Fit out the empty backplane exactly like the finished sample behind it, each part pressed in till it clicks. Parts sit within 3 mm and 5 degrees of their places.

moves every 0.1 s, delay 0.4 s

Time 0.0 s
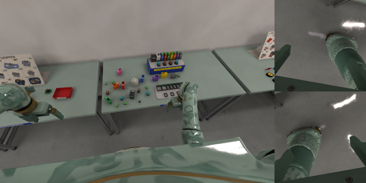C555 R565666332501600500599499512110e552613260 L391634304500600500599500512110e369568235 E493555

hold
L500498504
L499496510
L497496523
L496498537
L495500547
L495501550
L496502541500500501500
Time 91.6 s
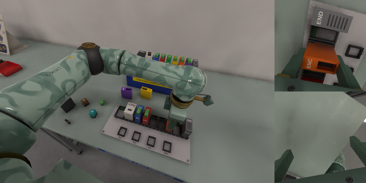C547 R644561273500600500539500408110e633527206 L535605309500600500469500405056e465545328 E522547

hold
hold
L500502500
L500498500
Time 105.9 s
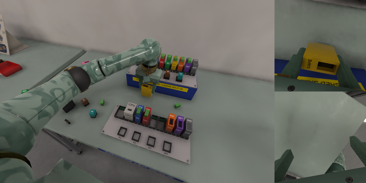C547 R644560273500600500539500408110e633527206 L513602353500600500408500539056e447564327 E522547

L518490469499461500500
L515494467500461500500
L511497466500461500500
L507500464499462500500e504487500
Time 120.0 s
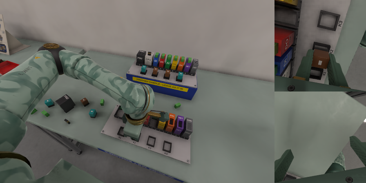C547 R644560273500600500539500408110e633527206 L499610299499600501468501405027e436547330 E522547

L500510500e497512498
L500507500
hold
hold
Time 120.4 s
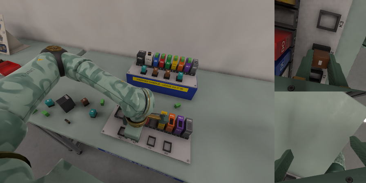C546 R644560273500600500539500408110e633527206 L500612299499600502468502405027e436548331 E522547

hold
L500503500
L500499500
L500498500
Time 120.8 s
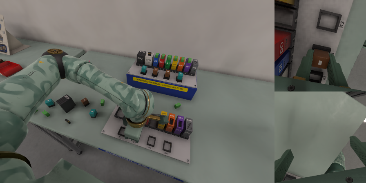C546 R644560274500600500539500408110e633527206 L500613299499600502468502405027e436550330 E522547

hold
hold
L500498500500500500513
hold
L500499500
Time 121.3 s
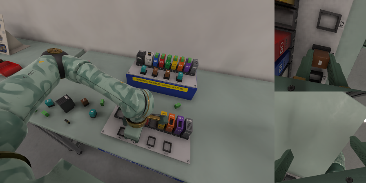C547 R644560273500600500539500408110e633527206 L499613298499600501468501405027e436550330 E522547

hold
L500497500
L500490500
L500479499
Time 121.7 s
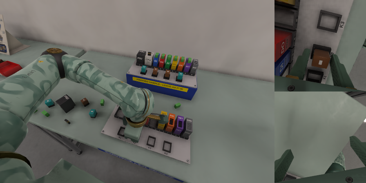C547 R644560273500600500539500408110e633527206 L500613299499600502468501405040e436550330 E522547

L500467499
L503459503500502500500
L509455508500505500500
L520462515500509500505
L533476523499514500500
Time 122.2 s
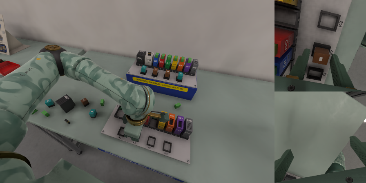C547 R644560273500600500539500408110e633527206 L500609298499600501468501405040e436546330 E522547

L540490529499518500500e528507501
L542499531500519500500e532516500
L542504531501519500505
L542506531501520499500
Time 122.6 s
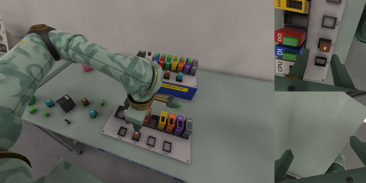C546 R644560273500600500539500408110e633527206 L504592302500600502462502408045e438533331 E522547

L542509531500520499500
L541511531500519499500
L542514532501519499500
L542518531501519499500
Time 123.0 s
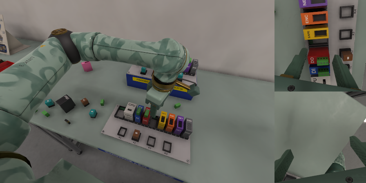C547 R644561273500600500539500408110e633527206 L521589314499600501438500421050e451537331 E522547

L538526528501517499500
L530535523501514499500
L519535515502510499500
L509526507502505499500
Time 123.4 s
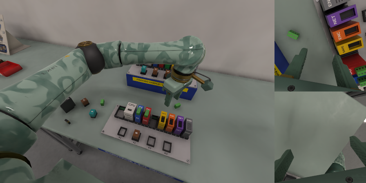C547 R644561273500600500539500408110e633527206 L539593328499600499419499442050e467545327 E522547

L502515503
L500507501
hold
hold
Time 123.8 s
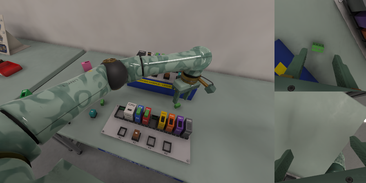C547 R644561273500600500539500408110e633527206 L552606337499600499408499460050e482554319 E522547

hold
L498506499500499500500
L498512498
L498515498
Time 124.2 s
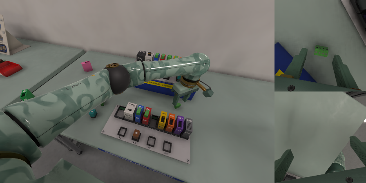C547 R644561273500600500539500408110e633527206 L553610338500600500408500461050e483556318 E522547

L499514499
L500509500
L500503499
hold
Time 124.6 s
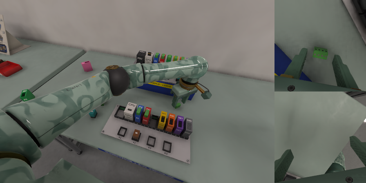C547 R644561273500600500539500408110e633527206 L552613338500600500408500461050e483557318 E522547

L499500500500499500460
L500500500500499500460
L500500500500500500465
hold
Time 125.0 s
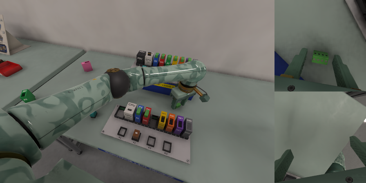C547 R644561273500600500539500408110e633527206 L552616337500600500408500461050e483560317 E522547

L499498500
L499493500
L500485499
L500471498500499500500
L499459495500497500500
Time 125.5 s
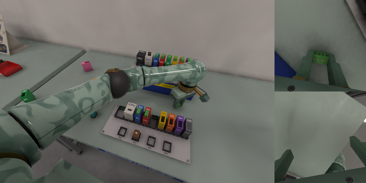C547 R644561273500600500539500408110e633527206 L552617338500600500408500460027e483560317 E522547

L496456487500491500500
L493462479500485500500
L492473474499482501500
L491483473499480501500
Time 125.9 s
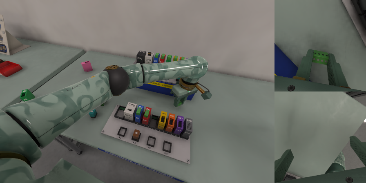C547 R644561273500600500539500408110e633527206 L552610337500600500409500460027e482557319 E522547

L492491472499480501500
L491495472499481500500
L491497472499481500500
L491497473499480500500
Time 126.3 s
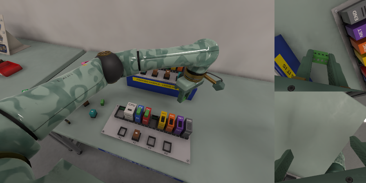C547 R644561273500600500539500408110e633527206 L550595330501600501418501443027e478547323 E522547

L492498472499480501500
L492499473499481501500
L492502475499483500500
L493504478499485500500
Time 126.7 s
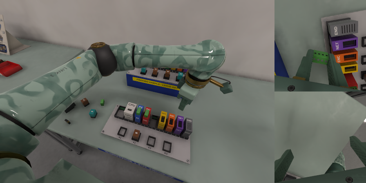C547 R644561273500600500539500408110e633527206 L547592319501600501437501422027e474542325 E522547

L496508486500491500500
L499510495
L500507499
hold
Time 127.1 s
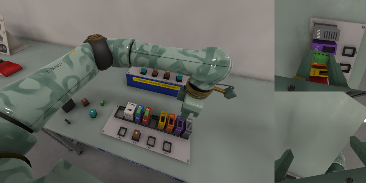C547 R644561273500600500539500408110e633527206 L543592308500600500460500408027e473538325 E522547

hold
L499502499500499501500
L499504500500498501500
L499506500
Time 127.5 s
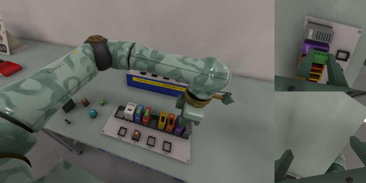C547 R644561273500600500539500408110e633527206 L542596304500600500468500405027e473539325 E522547

L499507500
L499507500
L499507500
L499508500
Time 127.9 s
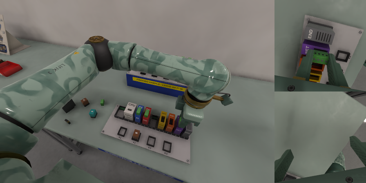C547 R644561273500600500539500408110e633527206 L542597304499600500469500405027e474539325 E522547

L499508500
L499507500
hold
L499504500
